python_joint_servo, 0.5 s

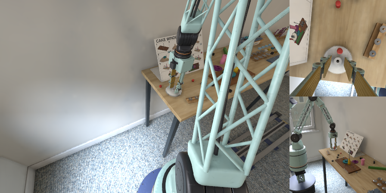R joints 31 25 129 0 26 60, 509 -288 36, 0 0 -100, -100 2 0, 48. Torso joints 29. Base. Camera 51 174 608, 61 -31 -73, -46 -89 0
arm.servo_j([0.541, 0.433, 2.256, 0.000, 0.455, 1.049])
arm.gripper.move(0.048)
torso.move(0.029)
base.move(0.000, 0.000, 0.000)

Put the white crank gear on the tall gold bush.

arm.servo_j([0.541, 0.432, 2.255, -0.001, 0.456, 1.049])
arm.gripper.move(0.018)
